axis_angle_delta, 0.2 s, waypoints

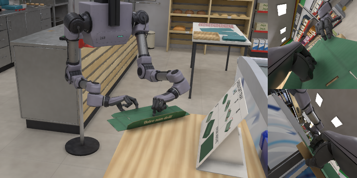R 417 -53 5, 61 49 -62, 16 69 70, 41, tips 15 19 125, 23 75 126, 5 75 125, -11 40 66, -27 38 60. L 531 17 13, 18 -46 -87, 11 89 -44, 0, tips 21 -44 80, 21 -49 125, 5 -43 74, -11 -40 66, -27 -38 60. Base. Camera 1658 -868 693, -78 52 -35, 54 84 3

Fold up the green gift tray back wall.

right position: 0.4 -0.2 3.5; rotation: -0.52 0.67 -0.52 0.2; gripper: 4.0; thumb: -0.1 0.0 0.0; index: 0.0 0.0 0.0; middle: 0.0 0.0 0.0; ring: 0.0 0.0 -0.1; little: 0.0 0.0 0.0
left position: -0.2 0.0 -0.6; rotation: 0.05 0.26 0.96 0.5; thumb: -0.1 0.0 0.0; index: 0.0 -0.3 0.0; middle: 0.0 0.0 0.0; ring: 0.0 0.0 0.0; little: 0.0 0.0 0.0
base: 0.0 0.0 0.0
